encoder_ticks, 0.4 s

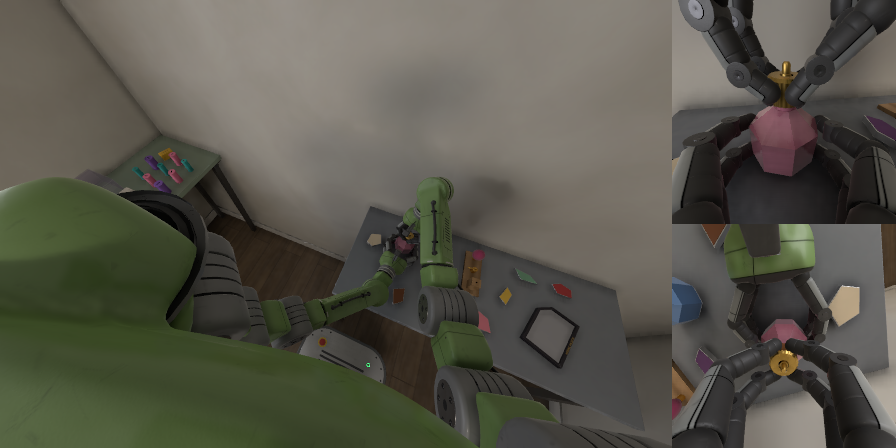R joints -16 15 34 52 44 -125 -12, 561 -61 94, 0 0 -100, 31 95 0, 3, tips 19 -9 145, 18 9 144, -18 10 145, -18 -10 145. L joints -41 -5 16 55 63 35 19, 559 -60 31, 95 -20 -22, -21 -98 0, 61, tips 18 39 146, 18 -37 146, -18 -39 146, -18 38 146. Torso joints 747. Base. Camera 96 27 819, 48 21 -85, 40 -92 0
1867,2215,2434,2639,2550,622,1912,3,19,-9,145,18,9,144,-18,10,145,-18,-10,145,1580,1991,2228,2670,2766,2443,2261,61,18,39,146,18,-37,146,-18,-39,146,-18,38,146,747,0,0,2048

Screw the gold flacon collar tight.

1866,2199,2478,2599,2537,640,2462,0,18,-2,141,18,-1,139,-18,-2,139,-18,3,139,1579,1988,2234,2664,2760,2446,2266,46,18,6,137,18,7,129,-18,7,129,-18,-8,129,747,0,0,2048
